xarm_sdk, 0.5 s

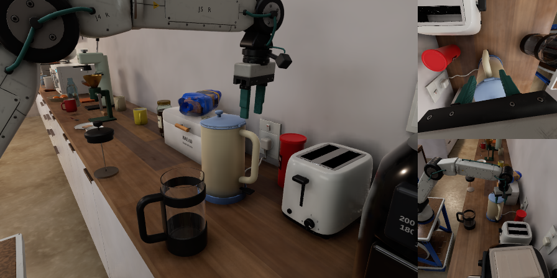R 905 -114 276, -2 6 -100, -98 -21 0, 52. Camera 439 -586 436, 54 77 -34, 81 -58 -2
arm.set_servo_cartesian([905.2, -113.9, 275.8, 179.9, 3.8, -78.0])
arm.set_gripper_position(400)

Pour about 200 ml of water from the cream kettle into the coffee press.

arm.set_servo_cartesian([903.2, -99.0, 231.2, 179.9, 3.8, -77.6])
